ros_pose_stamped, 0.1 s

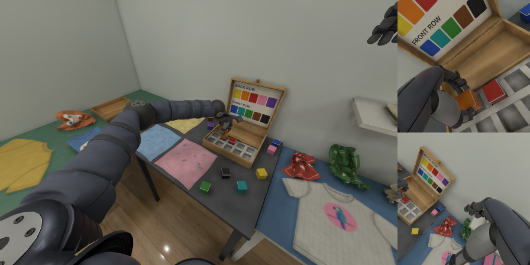R 490 -140 1350, 0 0 -100, 100 0 0, 96, tips 15 -12 123, 21 106 124, 4 106 125, -13 107 122, -28 104 102. L 719 146 888, 0 0 -100, -98 19 0, 31, tips 15 -24 124, 24 -70 125, 7 -70 125, -10 -43 56, -22 -41 51. Base. Head 25 40. Camera 127 36 1373, 69 32 -64, 42 -91 0
right_pose: {position: {x: 0.4895, y: -0.1400, z: 1.3499}, orientation: {x: -0.707, y: -0.707, z: 0.000, w: 0.000}}
right_gripper: {position: 0.0960}
right_thumb: {thumb_x: 0.0149, thumb_y: -0.0120, thumb_z: 0.1231}
right_index: {index_x: 0.0211, index_y: 0.1056, index_z: 0.1242}
right_middle: {middle_x: 0.0039, middle_y: 0.1063, middle_z: 0.1253}
right_ring: {ring_x: -0.0126, ring_y: 0.1067, ring_z: 0.1216}
right_little: {little_x: -0.0282, little_y: 0.1043, little_z: 0.1022}
left_pose: {position: {x: 0.7194, y: 0.1462, z: 0.8877}, orientation: {x: 0.636, y: -0.772, z: -0.001, w: 0.000}}
left_gripper: {position: 0.0314}
left_thumb: {thumb_x: 0.0152, thumb_y: -0.0237, thumb_z: 0.1239}
left_index: {index_x: 0.0240, index_y: -0.0700, index_z: 0.1251}
left_middle: {middle_x: 0.0067, middle_y: -0.0701, middle_z: 0.1247}
left_ring: {ring_x: -0.0098, ring_y: -0.0429, ring_z: 0.0557}
left_little: {little_x: -0.0218, little_y: -0.0414, little_z: 0.0511}
base: {forward: 0.0000, left: 0.0000, turn_left: 0.000}
head: {pan: 0.437, tilt: 0.698}

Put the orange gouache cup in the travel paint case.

right_pose: {position: {x: 0.4893, y: -0.1401, z: 1.3500}, orientation: {x: -0.707, y: -0.707, z: 0.000, w: 0.000}}
left_pose: {position: {x: 0.7182, y: 0.1463, z: 0.8799}, orientation: {x: 0.636, y: -0.772, z: -0.002, w: 0.000}}
left_gripper: {position: 0.0169}
left_thumb: {thumb_x: 0.0166, thumb_y: -0.0367, thumb_z: 0.1209}
left_index: {index_x: 0.0233, index_y: -0.0628, index_z: 0.1240}
left_middle: {middle_x: 0.0064, middle_y: -0.0642, middle_z: 0.1227}
left_ring: {ring_x: -0.0099, ring_y: -0.0431, ring_z: 0.0553}
left_little: {little_x: -0.0214, little_y: -0.0414, little_z: 0.0511}
